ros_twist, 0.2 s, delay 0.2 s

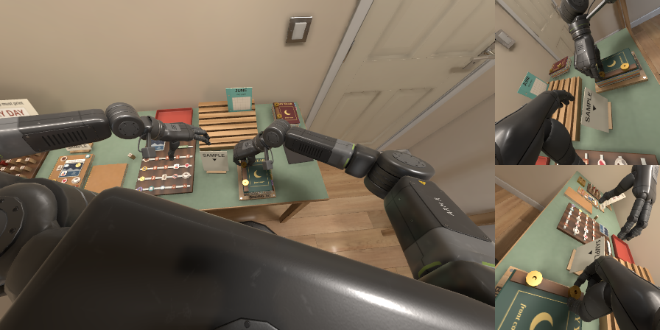R 354 127 76, 0 -1 -100, -16 99 -1, 8, tips 16 31 124, 15 64 125, 7 44 66, -10 40 59, -21 40 53. L 307 315 162, 0 0 -100, -73 68 0, 96, tips 15 23 117, 21 -117 118, 4 -118 119, -13 -118 115, -28 -115 94. Base. Head 17 62. Camera 52 22 669, 45 14 -88, 29 -96 0

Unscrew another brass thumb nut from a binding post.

right_twist: {linear: {x: -0.001, y: 0.003, z: -0.002}, angular: {x: 0.00, y: 0.00, z: 1.97}}
right_gripper: {position: 0.000}
right_thumb: {thumb_x: 0.000, thumb_y: 0.000, thumb_z: 0.000}
right_index: {index_x: 0.000, index_y: 0.000, index_z: 0.000}
right_middle: {middle_x: 0.000, middle_y: 0.003, middle_z: -0.005}
right_ring: {ring_x: -0.002, ring_y: 0.005, ring_z: -0.006}
right_little: {little_x: -0.002, little_y: 0.005, little_z: -0.007}
left_twist: {linear: {x: 0.000, y: 0.000, z: 0.000}, angular: {x: 0.00, y: 0.00, z: 0.00}}
left_gripper: {position: 0.096}
left_thumb: {thumb_x: 0.000, thumb_y: 0.000, thumb_z: 0.000}
left_index: {index_x: 0.000, index_y: 0.000, index_z: 0.000}
left_middle: {middle_x: 0.000, middle_y: 0.000, middle_z: 0.000}
left_ring: {ring_x: 0.000, ring_y: 0.000, ring_z: 0.000}
left_little: {little_x: 0.000, little_y: 0.000, little_z: 0.000}
cmd_vel: {linear: {x: 0.000, y: 0.000}, angular: {z: 0.00}}
head: {pan: 0.00, tilt: 0.00}
